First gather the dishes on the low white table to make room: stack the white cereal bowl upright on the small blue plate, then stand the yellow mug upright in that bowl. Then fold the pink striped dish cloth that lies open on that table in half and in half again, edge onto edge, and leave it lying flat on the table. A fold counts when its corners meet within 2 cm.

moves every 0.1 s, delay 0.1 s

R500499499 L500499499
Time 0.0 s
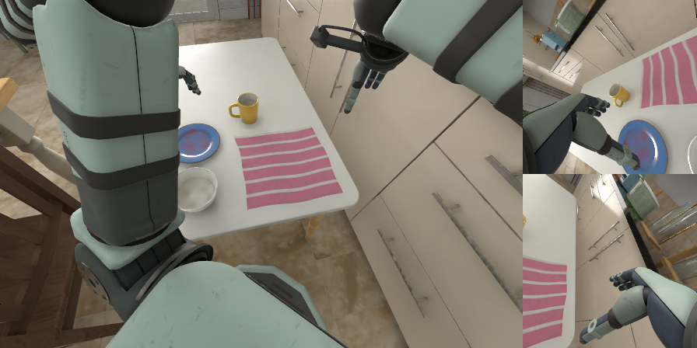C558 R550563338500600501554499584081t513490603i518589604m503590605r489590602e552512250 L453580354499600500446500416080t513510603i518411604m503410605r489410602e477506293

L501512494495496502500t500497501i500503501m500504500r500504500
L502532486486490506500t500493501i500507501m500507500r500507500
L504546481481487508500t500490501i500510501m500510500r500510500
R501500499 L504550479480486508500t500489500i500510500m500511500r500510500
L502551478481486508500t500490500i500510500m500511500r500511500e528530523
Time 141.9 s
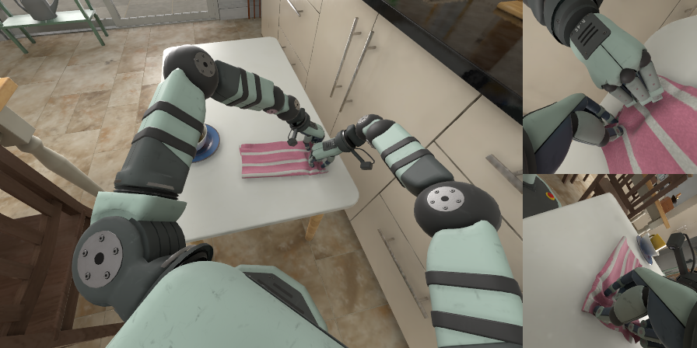C558 R549639348502599510400501505010t512523605i513554605m505536562r492534555e571569276 L546639367503600500401503487000t513470604i514455605m505464562r492466554e471551333

R502502498t502519493i503481493m500500497
R502501498t503520493i504481492r500500497
R502500498m500500497
R503500499t502516494i503486494r500500498
Rm500500497r500500498
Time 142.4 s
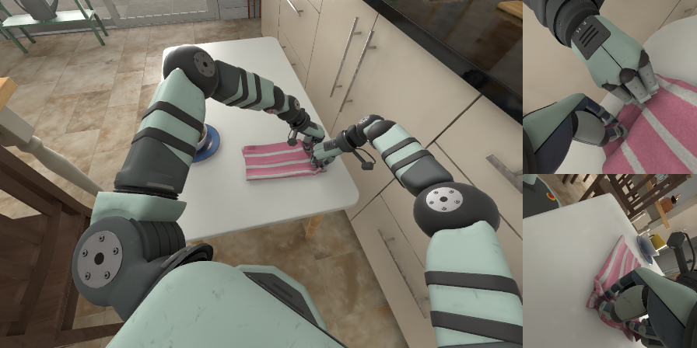C558 R550639347502600510400501505000t513532602i514545603m506537559r492534552e571570276 L546639367503600500401503487000t513470604i514455605m505464562r492466554e471551333

R501499498t502516494i503484493r500500498
R501499498t502517493m500500497r500500498
Rt502516494i503485493r500500498
Rt502513495i502487494m500500498r500501498
R500499498t502511497i502489496m500500498
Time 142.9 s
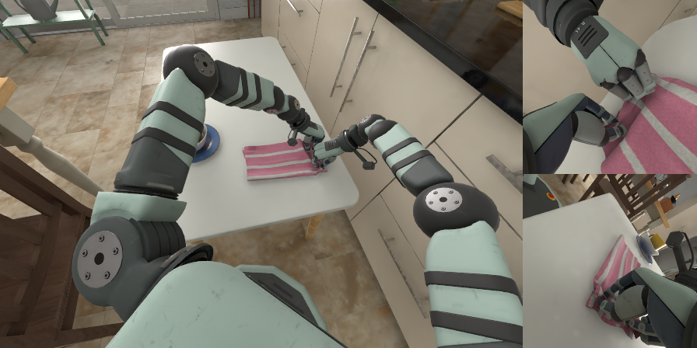C558 R551639348501600510400501505000t512532603i514545604m506537555r492534549e571570276 L546639367503600500401503487000t513470604i514455605m505464562r492466554e470551333

Rt502508497i502492497m500501498r500501499
Rt501507498i501493498r500501499
Rt501505499i500495499
Rt501503499i500497499
Rt501502500i500498500m500500502r500500501
Rt501506498i501495498r500500502 Lt500495499i500504499
Rt502511497i502490496r500500501 Lt500491497i501509497m500500498r500500498
Rt502513496i502488495m500500499 Lt501486495i502513494m500500497
Rr500500499 Lt501486495i502513494r500500498
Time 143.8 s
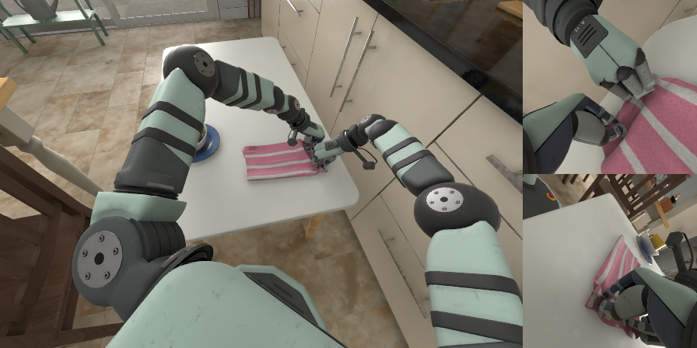C558 R551639348502600510400501505000t512531604i514545605m506538555r492536549e571570276 L546639367503600500401503487000t513469604i514456605m505463560r492466553e470551333

R500499498 Lm500500497r500500498
Rr500501499 L500499499r500500498
Rt502513495m500500499 Lm500500497r500500498
R500499498r500500499 Lr500500498
R500498498 L500498499m500500498r500500498
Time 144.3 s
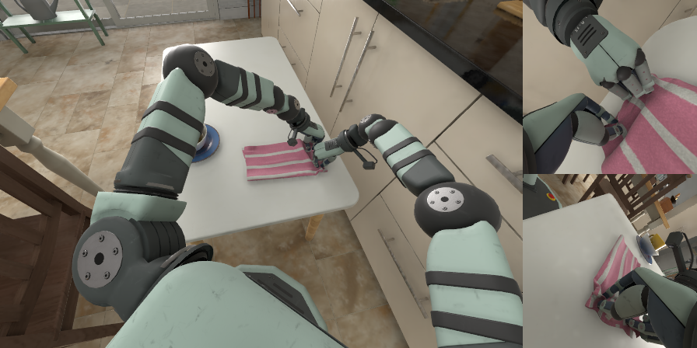C558 R551639347501600510400501505000t512532604i514545605m506538553r492536547e571569276 L546639367503600500401503487000t513468604i514456605m505463556r492466550e470551333

R500497499 Lm500500498r500500498
R500496499 L500496499
R500493498 L500493499m500499498r500499499
R498487497 L497487499e494496500
R494481497 L493480499r499499499
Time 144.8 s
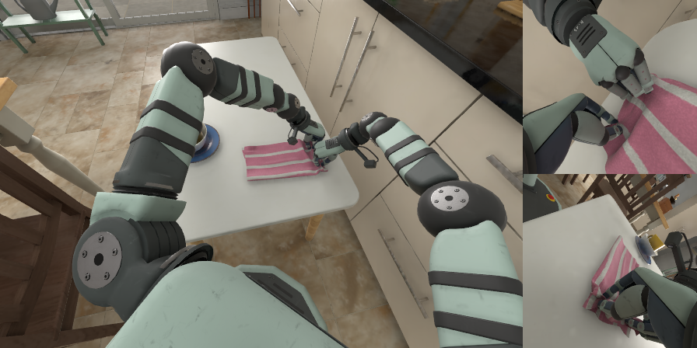C558 R550636347501600510400501505000t512532604i514545605m506538553r492536547e571567275 L545636366503600500401503487000t513468604i514456605m505462553r492465548e469549332

R490477498 L491476498
R490475497e495488500 L491475498r500499499
R493481497e496492500 L492481498
R496491498 L496491498
hold
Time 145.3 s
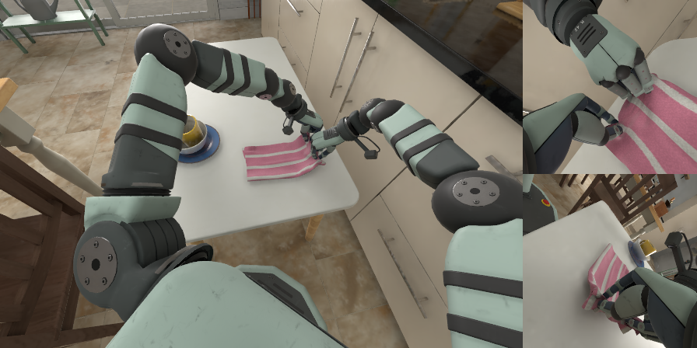C558 R547626347502600510400501505000t512532604i514545605m506538553r492536547e571561275 L541627366504600500401504487000t513468604i514456605m505462553r492464547e464543331

hold
hold
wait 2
R487484497502499501500 L487484499500501500500
R472470496505499502500 L473470498500502500500
R462471495506499502500 L463471496500503500500
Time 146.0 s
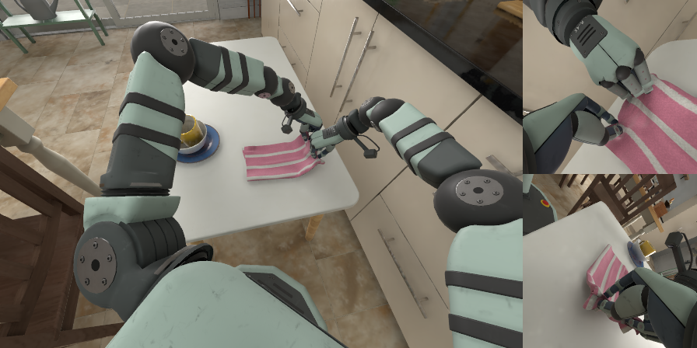C558 R544624347501599511400500504000t512532604i514545605m506538553r492536547e571558274 L538624366503600500401503488000t513468604i514456605m505462553r492464547e460541330

R457483494506498502500 L459483496
R456498495507498504500 L458498497500501501500
R458511495509497506500 L458510497
R464520495510497506500 L464519497
R470524496510497506500 L471524497
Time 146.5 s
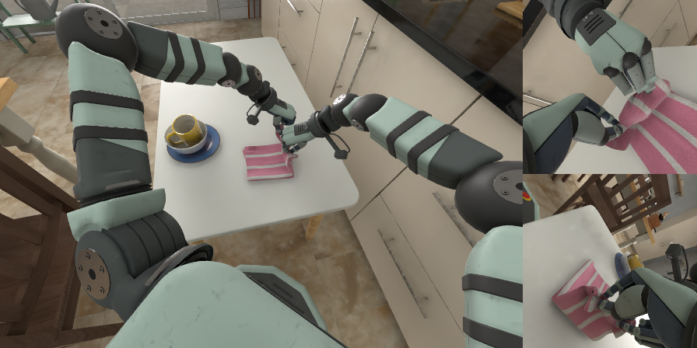C558 R521618345494597524400494500000t512532604i514545605m506538553r492536547e573554273 L516618365503600500400503490000t513468604i514456605m505462553r492464547e442535325

R476526496508497505500 L476526498
R480527496506498504500 L481526498e489516504
R484525497504499503500 L485525498
R488521498 L488522498
R494512499501500500500 L494512499
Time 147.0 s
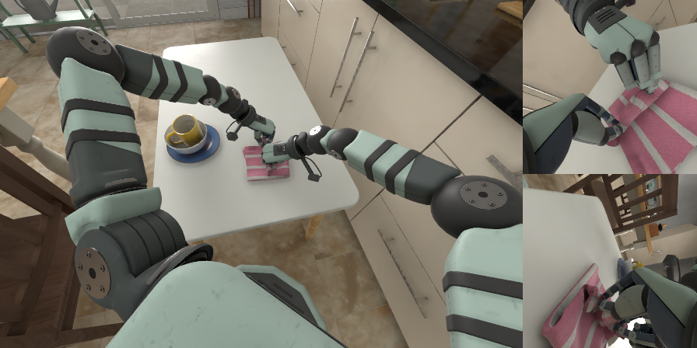C558 R508632344485592536401486494000t512532604i514545605m506538553r492536547e573564275 L504633364503600500400503491000t513468604i514456605m505462553r492464547e435543326

L498503499
hold
hold
R501499497 L498499497
R502499495 L496499495
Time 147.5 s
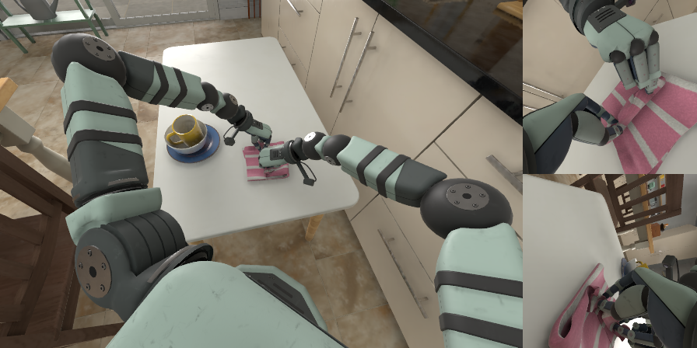C558 R506636344485592537401486494000t512532604i514545605m506538553r492536547e571566275 L502636364502600500400502491000t513468604i514456605m505462553r492464547e434545327

L497499496
hold
Rt501505498i501495498m500500502r500499502 Lt501494497i501506497m500500502r500501502
Rt501492500i500509500m500499506r500498505 Lt500507500i499491500m500501506r500502505
Rt501484501i499518501r500498506 Lt500516500i499481500m500501505r500501505
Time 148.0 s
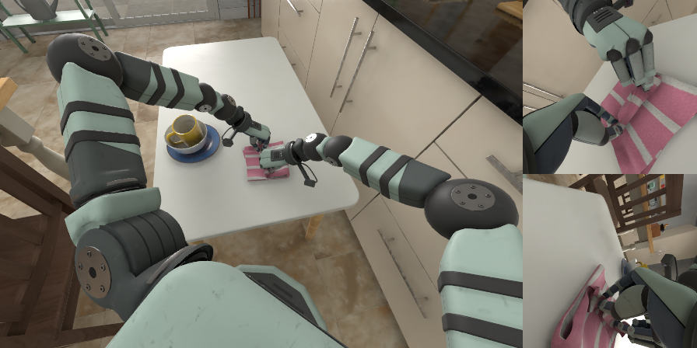C558 R507636343485592537401486494000t512532604i514545605m506538553r492536547e572566275 L501636363502600500400502491000t513468604i514456605m505462553r492464547e433544326

Rt501483501i499519501m499499507r500498506 Lt500518501i499480501m500501506r500501505
Rt500489500i499512500r500500504 Li499487500m500500504r500501504
Lt500505500i500496500m500500503r500501503
Ri500501500 Lm500500502
hold
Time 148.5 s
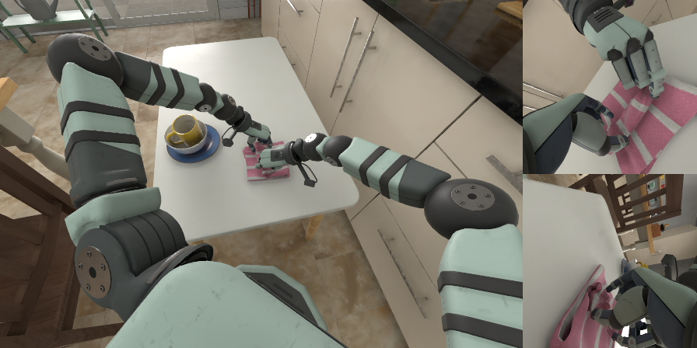C558 R507636343485592536401486494023t513515604i513565605m505536562r492534555e572566275 L501636363502600500400502491023t513485604i513436605m505464562r492466555e433544326

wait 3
R501499499t500496500i500503500 Lt500503500i500497500
R502499499t500498500i500501500 Lt500502500i500498500
R502498499t500495500i500504500 L500500499t500505500i500495500
R502499499t500495500i500505500 Li500496500
R501502500 L500503499
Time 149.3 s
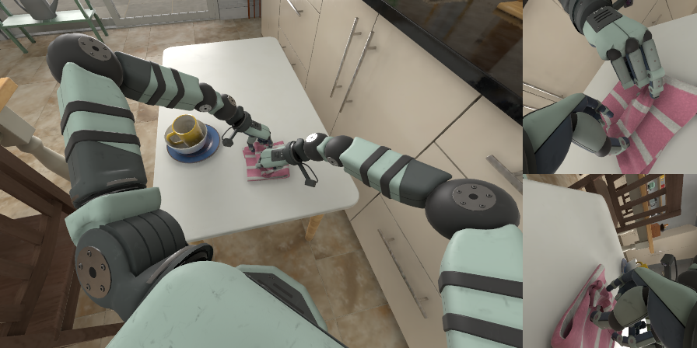C558 R507635343485592536401486494027t513512604i513567605m505536562r492534555e573566275 L501636363502600500400502491027t513488604i513433605m505464563r492466555e433544326

R500504499t500500501i499500500 L499505499t500500501i499500500
R494502497501501501500t500501500i500499500 L494503499t500499500i500501500
R489500495501502502500t500503500 L489500498t500497500i500502500
R486498495501502502500t500501500e500506501 L487499497t500497500i500503500
R486498496501502502500t500507500i500493500 L488499497t501490499i501510499m500500498r500500499
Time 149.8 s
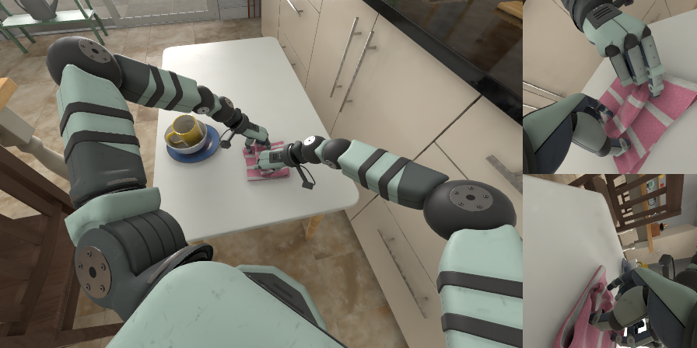C558 R504637343484591537401485496030t513510604i513569605m505536562r492534555e573568275 L497638363502600500400502491028t513489604i513432605m505464563r492466555e430545326

R492499497t500501500i500499500 L493499498t500498500i500502500m500500499r500500501
Rt500503500i500497500 Lt500502500i500498500m500500501r500500501
Rt500499500i500501500 Lm500500501
Rt500499500
hold
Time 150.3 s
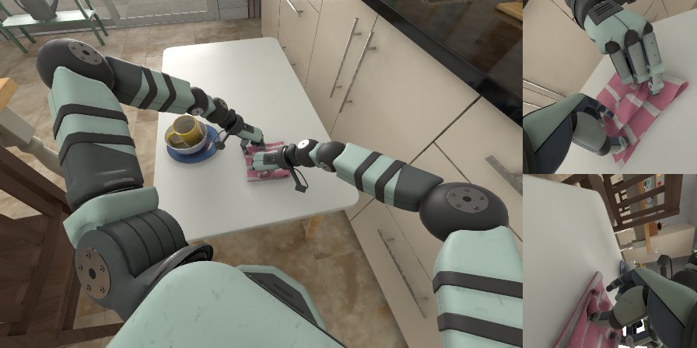C558 R501637342484591538401483497025t513513605i513566606m505536562r492534555e572569275 L495639362502600500400502491025t513487604i513434605m505464562r492466556e429545325

L501498499t500501500i500499500
L502495499t500504500i500496500
L504493499
L507494497
L510497495
L510499494
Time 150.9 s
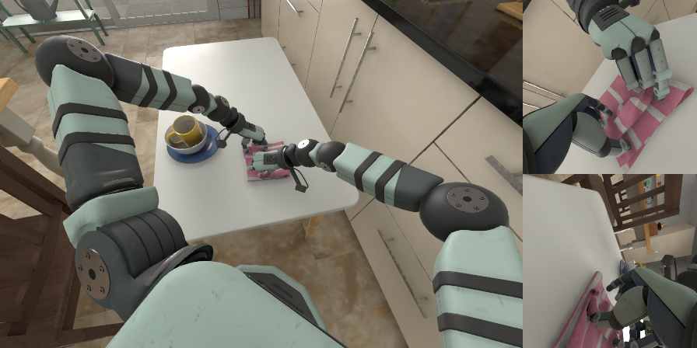C558 R501637342484591538401483497027t513512605i513567606m505536562r492534555e572569275 L497637362502600500400502491031t513491604i513430605m505464562r492466556e430544325

L510500494
R499498499 L507503495
R498496499 L504505496
R496493498 L501504498
R494490497
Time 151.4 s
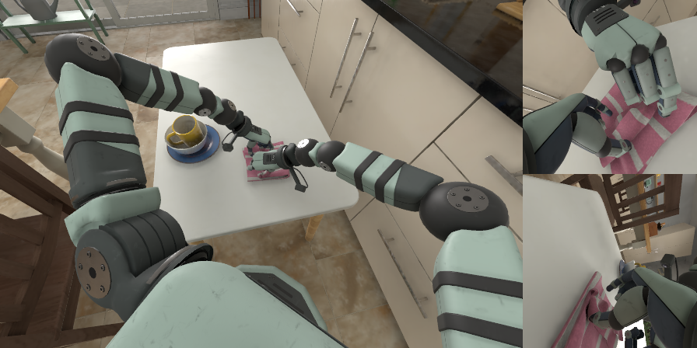C558 R501636342484591538401483497027t513512605i513567606m505536562r492534555e572568275 L501638360502600500400502491032t513492604i513430605m505464562r492466556e433544326

R491489497 L500499499
R490490498
R494494498
hold
R500499499
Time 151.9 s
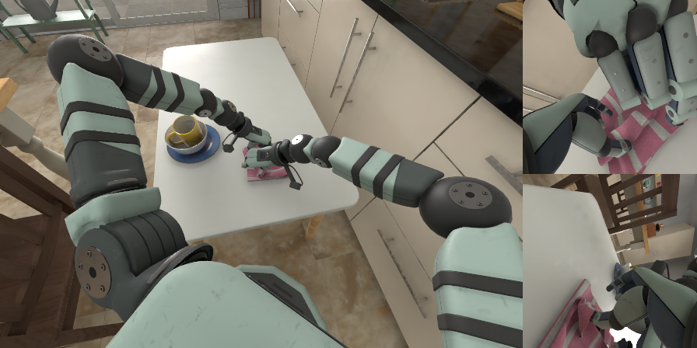C558 R497632341484591538401483497027t513512605i513567606m505536562r492534555e571565276 L501639360503600500400503491032t513492604i513430605m505464562r492466556e433545326

hold
L500499499499500500500
L501498500495500504500
L501496501491500508500
L502496501490500510500
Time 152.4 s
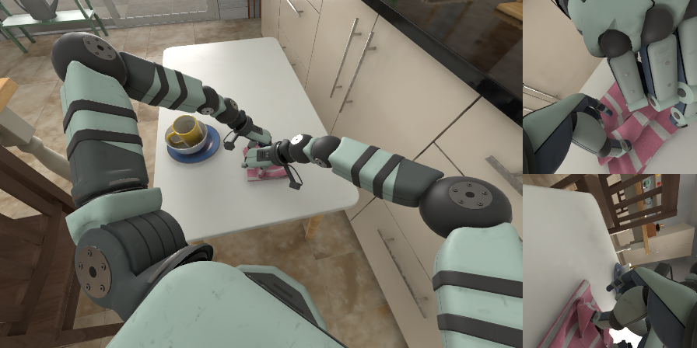C558 R496632341484591538401483497027t513512605i513567606m505536562r492534555e571565276 L501638360498600495400498491032t513492604i513430605m505464562r492466556e435544327

R500499499 L502496501489499510500
R496497497501501501500 L501497501489499510500
R491496496501502502500 L502497501490499509500
R488495496501502502500 L502498501493499508500
R487495495501503503500 L501498500495499506500
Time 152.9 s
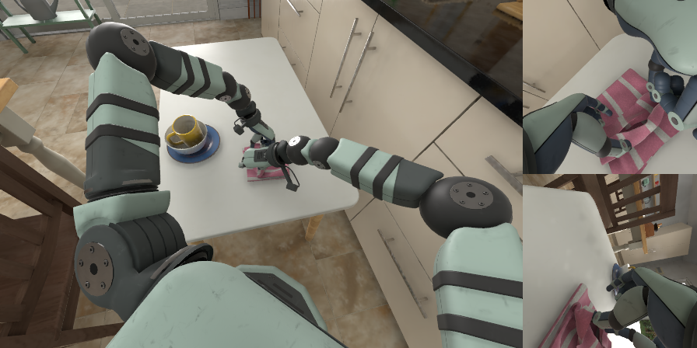C558 R494631340483590539402481499027t513512605i513567606m505536562r492534555e570565276 L502637360481595475403478491032t513492604i513430605m505464562r492466556e447542329

R487496494502503503500
R487497495502503503500
R487499495501503502500
R488500495501502502500
R492500496
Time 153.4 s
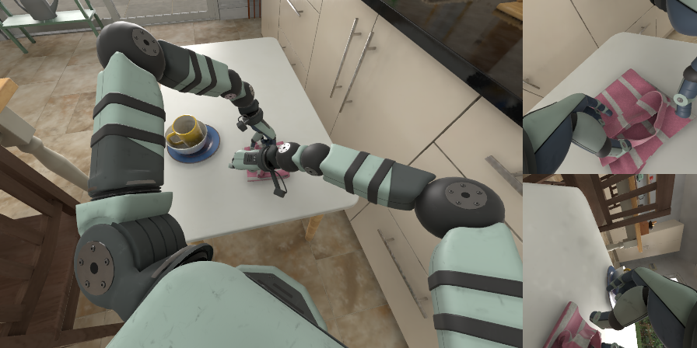C558 R486630338481588542403477504027t513512605i513567606m505536562r492534555e569566276 L502636360478593472404474491032t513492604i513430605m505464562r492466556e451542330

hold
hold
hold
R516495499500499499500
R530491499499497497500e519491493
R536494500498496496500e518493493
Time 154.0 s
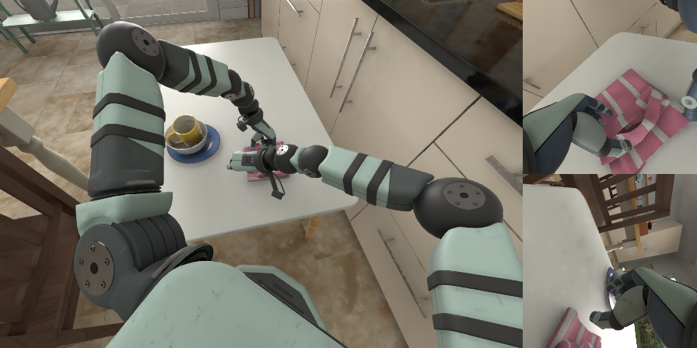C558 R488629338480588543403477504027t513512605i513567606m505536562r492534555e571566275 L502636360478593472404475491032t513492604i513430605m505464562r492466556e451542330

R534500501498496497500
R530508502499497497500
R524514503499498498500
R513518502499499499500
R501518500
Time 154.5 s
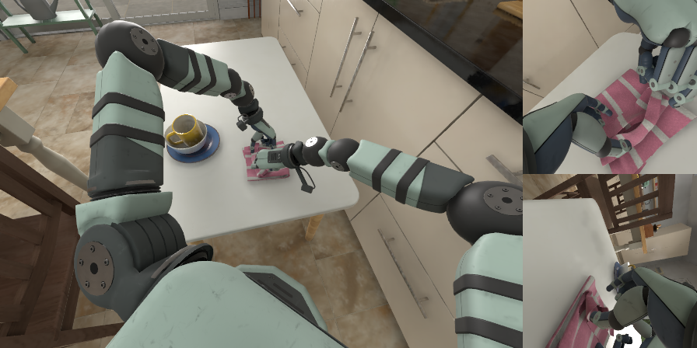C558 R505631339483590539402482498027t513512605i513567606m505536562r492534555e578564273 L502636360478593472404475491032t513492604i513430605m505464562r492466556e450542330

R492511499
R487503498
R485499497
R485498497
R486496498
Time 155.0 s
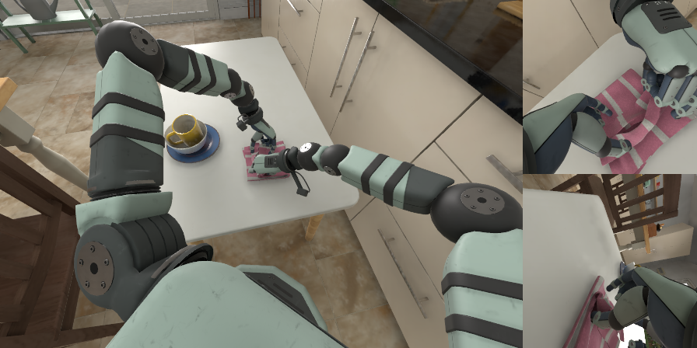C558 R500636339483591538402482498027t513512605i513567606m505536562r492534555e574567275 L502636360478593472404475491032t513492604i513430605m505464562r492466556e450542330

R486494498501501501500
R486493498501502502500
R486493497502503503500
R486496497502505505500
R487499497502506506500
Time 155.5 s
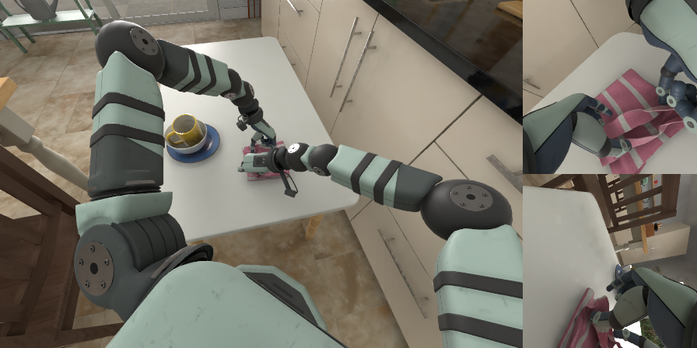C558 R493633338482590540402480500027t513512605i513567606m505536562r492534555e572567275 L502636360478593472404475491032t513492604i513430605m505464562r492466556e450542330

R491504497502504504500
R495509498e498513501
hold
hold
hold
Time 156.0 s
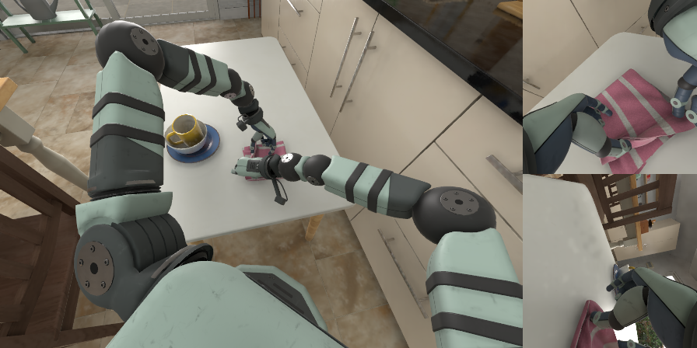C558 R488636338479588544404474506027t513512605i513567606m505536562r492534555e572572275 L502636360478593472404475491032t513492604i513430605m505464562r492466556e451542330

R500500499
L498499499
L487496500
L476492501
L471492501
L472494501
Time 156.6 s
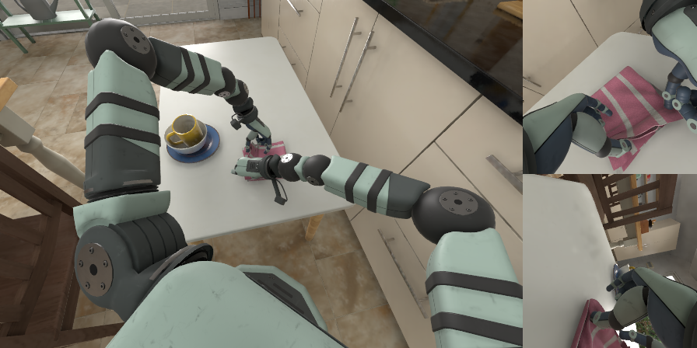C558 R488636338479588544404474506027t513512605i513567606m505536562r492534555e572572275 L496634361478593472404475491032t513492604i513430605m505464562r492466556e447540329

L475498502503500498500e478501495
L478503502507501496500
L484509500506502496500
L491512500504501497500
L496508500
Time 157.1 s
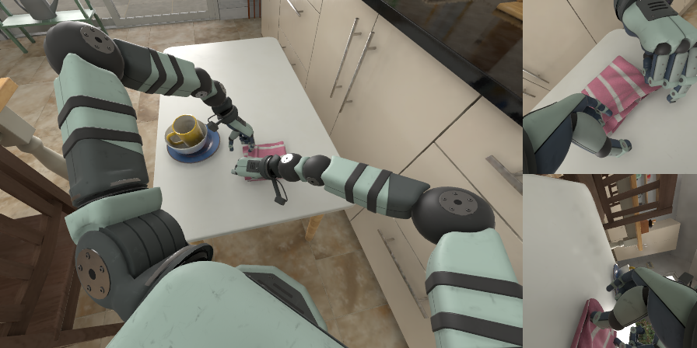C558 R488636338479588544403474506027t513512605i513567606m505536562r492534555e572572276 L484636362482596479402480491032t513492604i513430605m505464562r492466556e436541326

L499502499501500500500
hold
hold
L503492501
L507485503
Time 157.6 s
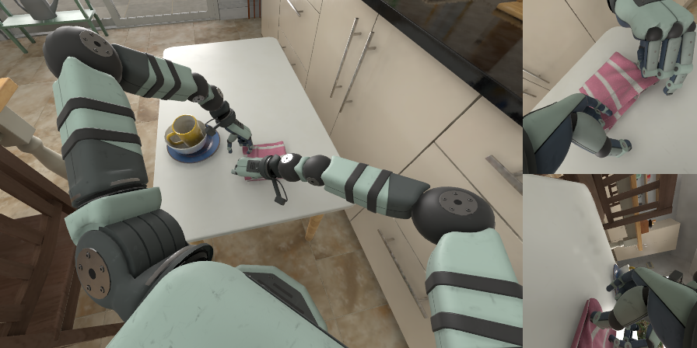C558 R488636338479588544404474506027t513512605i513567606m505536562r492534555e572572275 L482638362483597481402481491032t513492604i513430605m505464562r492466556e434542326

R501499499 L513487503
R501500499 L517494503
L518498504
L518499504
R500500499 L518499503
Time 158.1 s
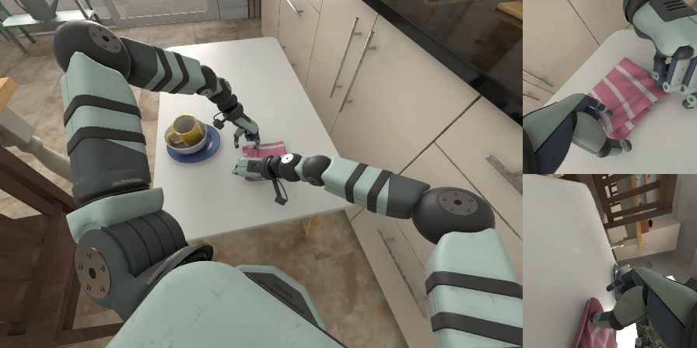C558 R489636338479588543404474506027t513512605i513567606m505536562r492534555e572573275 L489633365483597481402481491032t513492604i513430605m505464562r492466556e439540327

L517500504
R500500499 L511506503
L504511501
L496509499
L489503498
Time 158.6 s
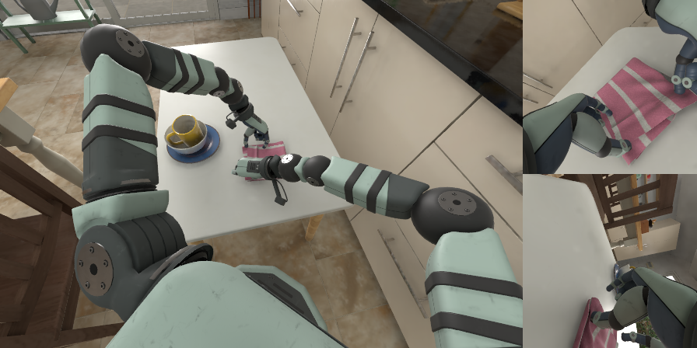C558 R488637338479588543404474506027t513512605i513567606m505536562r492534555e572573275 L496636366483597480402481491032t513492604i513430605m505464562r492466556e445543330

L486499498
L485499498
L485499497
L486499497
L486499498
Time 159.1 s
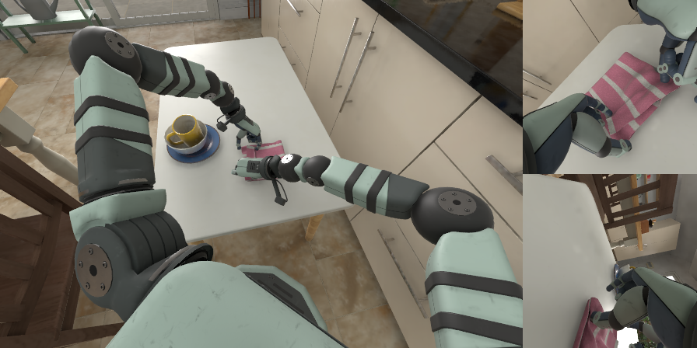C558 R488637338479588543404474506027t513512605i513567606m505536562r492534555e572573275 L488637366483597481402481491032t513492604i513430605m505464562r492466556e439542328

L486500498
L486499497
L486497497
L491486500
L497475505
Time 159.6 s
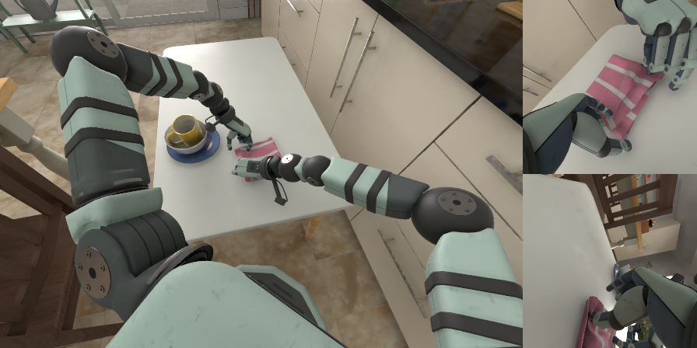C558 R489637338479588543404474506027t513512605i513567606m505536562r492534555e572573275 L481637365483597481402481491032t513492604i513430605m505464562r492466556e435542326

L502471514
L505474520
L505485514
L502494505
hold
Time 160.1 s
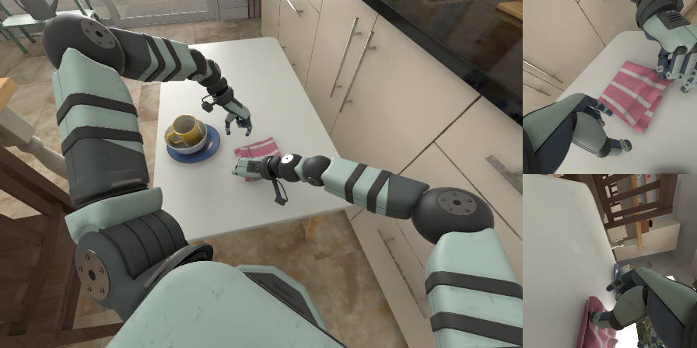C558 R489637338479588543404474506027t513512605i513567606m505536562r492534555e572573275 L482625372483597480402481491032t513492604i513430605m505464562r492466556e438538325

hold
L508507489505497494500t500497500i500502500
L516514481509494489500t500494500i500506500e470510493
L516515480509494489500t500491500i500509500e471514494
L513515484507495492500t500490500i500510500
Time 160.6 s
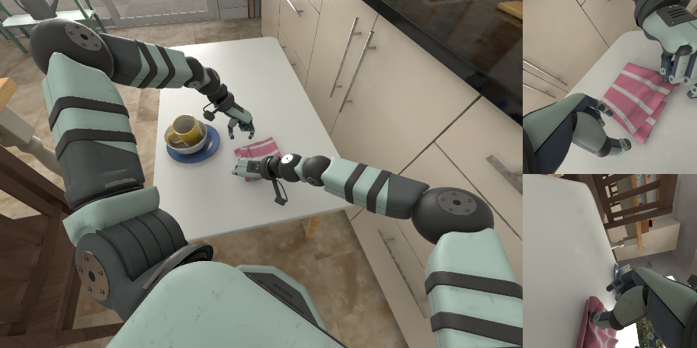C558 R489637338479588544403474506027t513512605i513567606m505536562r492534555e572573275 L486629368494599488402492484026t513488605i513434605m505464562r492466556e429541323

L509514491504497495500t500495500i500505500r500500499
L503513496t500501500i499500500
L500511498t500499500i500502500
L500510499t500497500i500503500
L500509499t501488498i502512498m500500498r500500499
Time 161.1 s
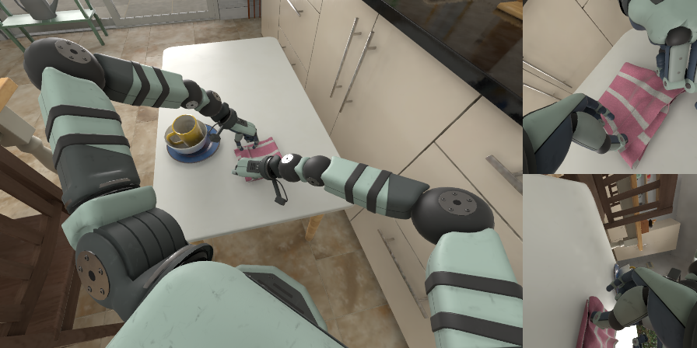C558 R489637338479588543404474506027t513512605i513567606m505536562r492534555e572573275 L489636365500600493402499481018t513482605i512440605m505464562r492466555e427545324

L500508499t500498500i500501500m500499500r500500501
L500504499m500500501r500500501
L500501499m500500501
Lt499504501i499496501
Li499496501
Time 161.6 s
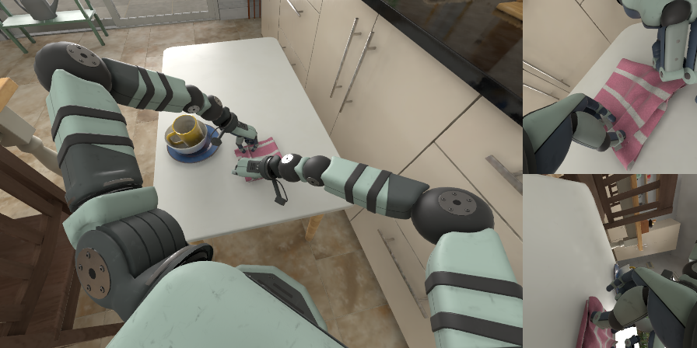C558 R489637338479588544404474506027t513512605i513567606m505536562r492534555e572573276 L490639365501600493402499481010t513477604i513444605m505464562r492466556e428546325

Lt499504501i499496501
L499502499500500500500t499505501i499496501
L498502499500500499500i499495500
L497502499t498507500i499493500
L496502499t498506500i499496500
L496502498t499510500i500494500
L496502498t499509500
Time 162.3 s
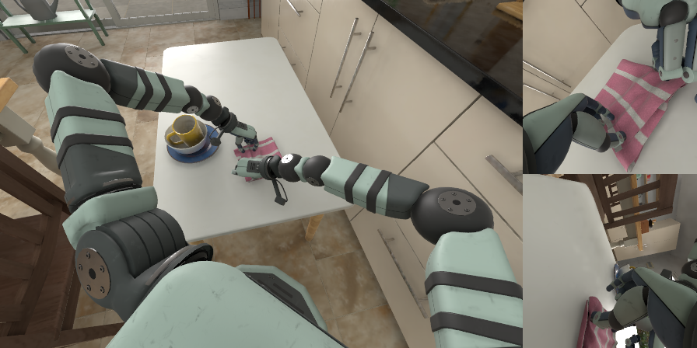C558 R488637338479588544404474506027t513512605i513567606m505536562r492534555e572573276 L489639365502600493402500481014t513478604i512439605m505464562r492466556e427547325

L496502498t499513500i500493500
L496502498i500495500
L496502498t499513500i500493500
L496502498t499511500
Lt499510500
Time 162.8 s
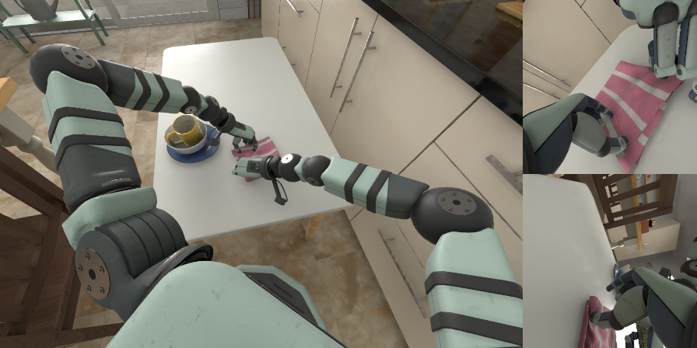C558 R488637338479588544404474506027t513512604i513567606m505536562r492534555e572573276 L488639365502600493402500481025t512487604i512434605m505464562r492466556e426547324

Lt500503501i501500500
Lt501489500i501511499m500500498r500500499
Lt502479497i502520497m500500497r500500497
Lt502475495i502522495
Lt501482496i501514497m500500497r500500497
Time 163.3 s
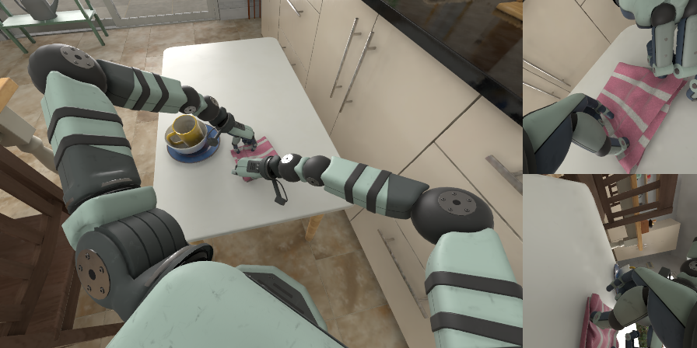C558 R489637338479588544403474506027t513512605i513567606m505536562r492534555e572573276 L487639365501600493402500481018t513483604i513441604m505463561r492466554e426547324

Lt500494499i500504500
Lt499500501i499499501m500500497r500500498
L499500498t499501502i499498502r500500498
Lt499502502i499497502m500500497r500500498
Lm500499499r500499499
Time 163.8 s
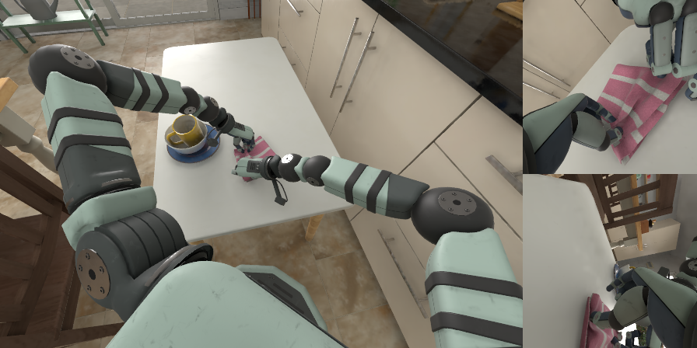C558 R489637338479588544404474506027t513512605i513567606m505536562r492534555e572573276 L487640365502600493402500481001t513471602i514451603m506463557r492466551e426547324

hold
Lm500500502r500499501
Lm500501503r500500502
L499501499t500503501r500500502
L499500499i500498501m500500502r500500502
Lm500500502r500500502
hold
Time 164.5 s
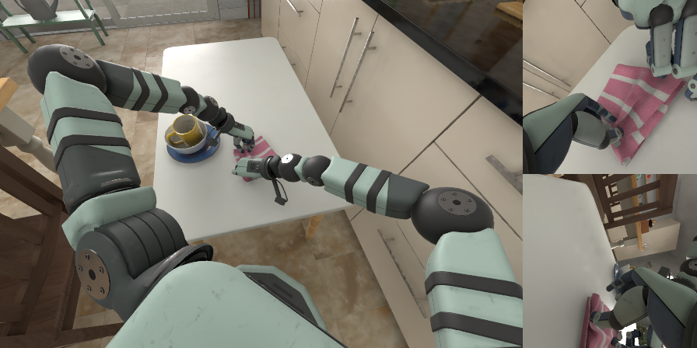C558 R489637338479588544404474506027t513512605i513567606m505536562r492534555e572573276 L487639365502600493402500481003t513472604i513448605m506464560r492466553e425547324

L500499498m500500502
Lr500501501
L500499499
L499498499
hold
L500498499
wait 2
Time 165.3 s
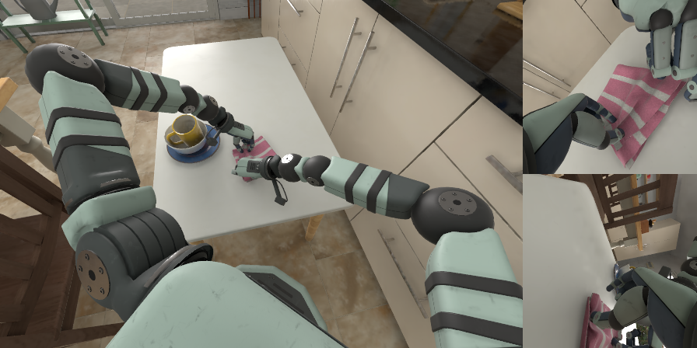C558 R489637338479588544404474506027t513512605i513567606m505536562r492534555e572573275 L487639364501600493402500481005t513473604i513447605m506464561r492466554e425546323

L500498499
L500497499r500500501
L500497499t499504500i499497500m499500501
L501495499t499503500i499498500r500500501
L503487502498501503500t500506500i500495500m500500501
L505478506495502507500t500502500i500498500m500500501
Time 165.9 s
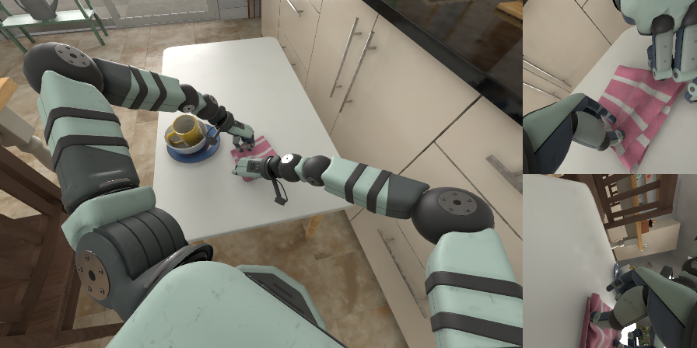C558 R489637338479588544404474506027t513512605i513567606m505536562r492534555e572573275 L487638364501600493402500481009t512476604i513446605m505464561r492466555e425546323

L506474508494502508500t500504500i500495500
L506475507495502508500t500506500i500493500
L503484503497501505500t500510500i500490500
L501494500t500511500i499490500
hold
